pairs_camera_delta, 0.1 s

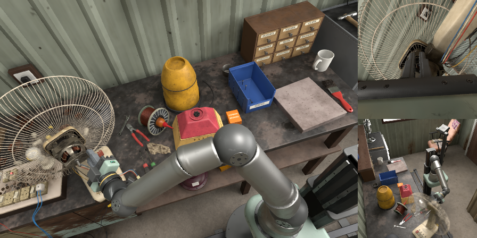R -306 122 760, -67 -55 50, -51 83 24, 7. Camera 975, -13 -58 -81

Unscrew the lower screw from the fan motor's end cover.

position x=+1 y=-3 z=-1 rotation rx=+16.3 ry=+13.2 rz=-11.8 grip=-7
